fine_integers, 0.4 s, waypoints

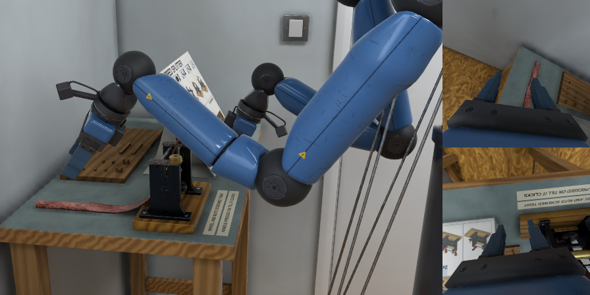R 353 -249 76, 44 -1 -90, 3 100 0, 47. L 644 -3 161, 57 -14 -81, 6 -98 21, 62. Base. Camera 361 943 514, 0 -95 -32, -100 0 1
35290,-24854,7591,364,26905,-67,4729,64378,-313,16073,28186,1803,8805,6234,0,0,0

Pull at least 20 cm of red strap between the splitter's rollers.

35272,-24869,7608,365,26906,-75,4729,61977,5289,18335,27678,3153,8128,6330,8,15,2
